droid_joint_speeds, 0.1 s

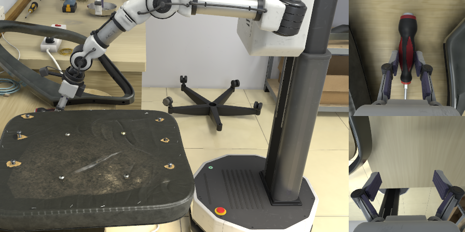R joints 127 0 67 0 -60 0, 680 -249 239, 0 0 -100, 0 -100 0, 96. L joints 100 -3 54 2 -22 -2, 784 215 26, 41 -2 -91, -5 -100 0, 31. Torso joints 599. Camera 516 1561 767, -8 -87 -49, -100 6 5

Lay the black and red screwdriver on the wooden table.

[0.00, 0.00, 0.00, 0.00, 0.00, 0.00, 0.00, -0.03, 0.01, -0.01, 0.00, 0.02, -0.01, 0.85, 0.000]
